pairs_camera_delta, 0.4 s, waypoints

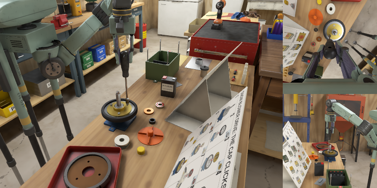R -63 -135 763, 1 85 52, -100 -2 4, 31. Base. Camera 570, -2 -85 -53

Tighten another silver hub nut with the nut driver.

position x=+3 y=-1 z=+0 rotation rx=-1.0 ry=-45.6 rz=-28.3 grip=-9 | base forward=+0 left=+0 turn_left=+0.0
